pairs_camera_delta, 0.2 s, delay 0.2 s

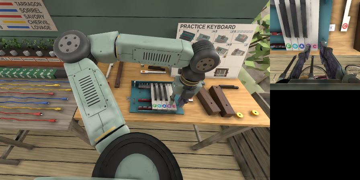R 191 57 497, 0 61 79, 100 2 -3, 30. Base. Camera 496, 0 -62 -78

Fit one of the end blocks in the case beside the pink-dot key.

position x=+37 y=-24 z=-4 rotation rx=-0.5 ry=-1.7 rz=-1.5 grip=+23 | base forward=+0 left=+0 turn_left=+0.0
